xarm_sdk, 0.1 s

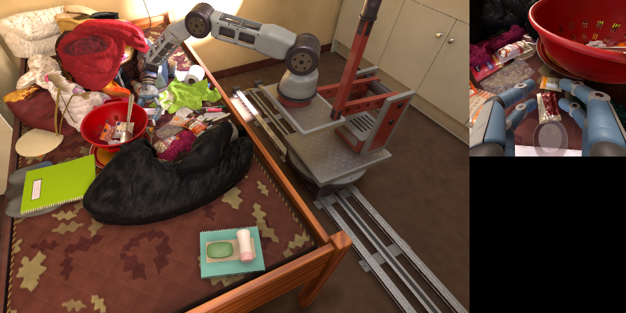R 941 -261 640, 28 73 -62, 93 -36 1, 37, tips 19 -26 147, 18 26 146, -18 26 146, -18 -26 147. Base. Camera 974 846 1504, -26 -62 -74, -92 40 -1
arm.set_servo_cartesian([940.8, -261.4, 639.6, 179.5, -52.0, 69.4])
arm.set_gripper_position(247)
arm.move_thumb(18.6, -26.5, 146.6)
arm.move_index(18.4, 26.1, 146.5)
arm.move_middle(-18.4, 25.7, 146.5)
arm.move_ring(-18.4, -26.2, 146.7)
base.move(0.0, 0.0, 0.0)

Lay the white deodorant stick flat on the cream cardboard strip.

arm.set_servo_cartesian([941.3, -262.7, 634.6, 179.5, -52.0, 69.5])
arm.move_thumb(18.6, -26.2, 146.2)
arm.move_index(18.4, 25.6, 146.6)
arm.move_middle(-18.4, 25.2, 146.1)
arm.move_ring(-18.4, -26.1, 146.8)
base.move(0.0, 0.1, 0.0)
